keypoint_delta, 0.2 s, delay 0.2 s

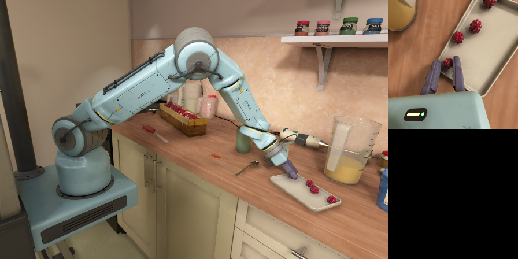R 337 334 622, 66 68 -32, -44 0 -90, 25. Base. Camera 1269, 2 31 95, 100 -5 0

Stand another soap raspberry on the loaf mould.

R500500500497501492504501506 B500500500
